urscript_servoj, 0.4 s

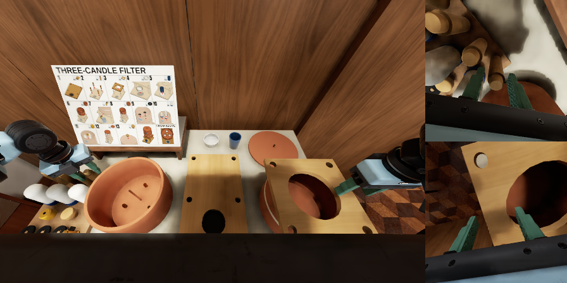R joints 104 90 -80 138 -90 91 -132, 314 -378 181, 0 -1 -100, 1 100 -1, 65. L joints 98 81 -89 110 83 -76 67, 411 450 81, 1 -1 -100, 60 -80 1, 40. Torso joints 432. Base. Head 0 51. Camera 176 0 557, 63 0 -78, 0 -100 0
servoj([1.8150, 1.5714, -1.3890, 2.4080, -1.5655, 1.5822, -2.2965]) # right
rq_move(105) # right
servoj([1.7065, 1.4066, -1.5593, 1.9166, 1.4401, -1.3278, 1.1673]) # left
rq_move(162) # left
set_torso([0.432])
set_base([0.000, 0.000, 0.0000])
set_head([0.0015, 0.8876])

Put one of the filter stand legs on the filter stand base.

servoj([1.6987, 1.4048, -1.5617, 1.9131, 1.4347, -1.3173, 1.1713]) # left
